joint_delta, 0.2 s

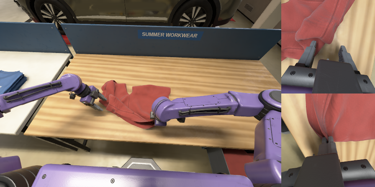R joints 87 38 77 131 -83 -99 36, 364 -77 893, 20 -2 -98, 98 -2 20, 4. L joints 104 72 58 112 -52 -67 -49, 447 249 893, 0 -43 -91, -99 10 -5, 60. Torso joints 765. Base. Head 3 54. Camera 123 4 1471, 58 3 -81, 5 -100 0

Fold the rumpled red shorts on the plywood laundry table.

R500500500499501500499498 L483478488492482539524500 B500500500
